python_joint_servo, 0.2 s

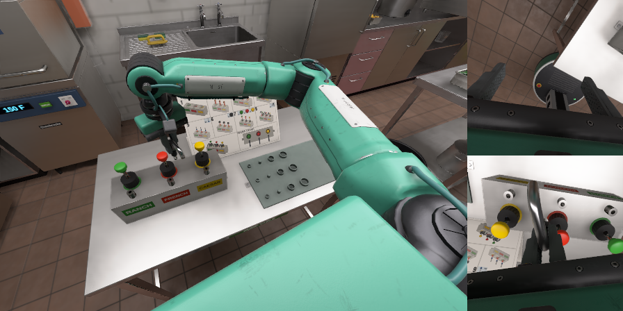R joints 88 25 -80 105 -90 99 65, 535 -47 266, 2 0 -100, -24 97 0, 10. L joints 96 78 -85 122 97 -98 60, 449 393 275, 0 0 -100, 26 -97 0, 110. Torso joints 668. Base. Head -27 48. Camera 125 -34 649, 59 -30 -75, -46 -89 0
right.servo_j([1.543, 0.444, -1.390, 1.830, -1.572, 1.734, 1.136])
right.gripper.move(0.010)
left.servo_j([1.670, 1.359, -1.489, 2.138, 1.685, -1.711, 1.049])
left.gripper.move(0.110)
torso.move(0.668)
base.move(0.000, 0.000, 0.000)
head.move(-0.474, 0.843)

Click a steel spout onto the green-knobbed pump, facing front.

right.servo_j([1.538, 0.313, -1.409, 1.745, -1.595, 1.720, 1.273])
right.gripper.move(0.000)
head.move(-0.472, 0.843)
